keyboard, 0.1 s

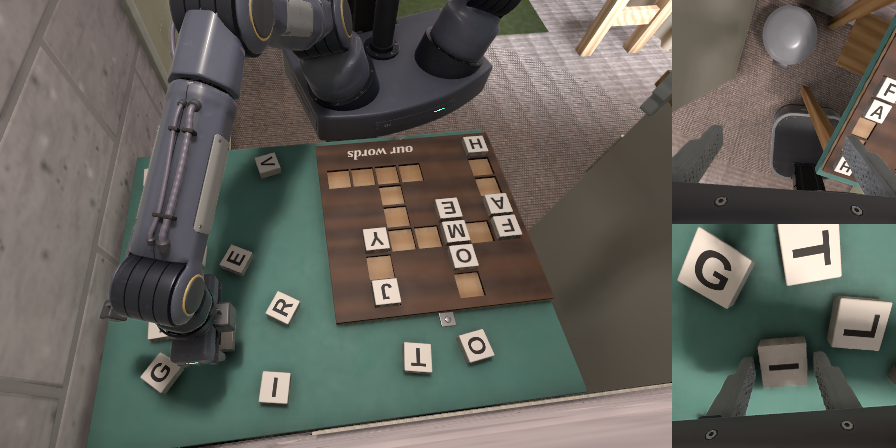R -175 590 126, 0 100 0, -10 0 100, 53. L 510 371 424, 0 100 0, -92 0 -38, 110. Base. Camera 615, 1 88 48, 100 -1 0

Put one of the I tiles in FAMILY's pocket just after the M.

R> f1 x18
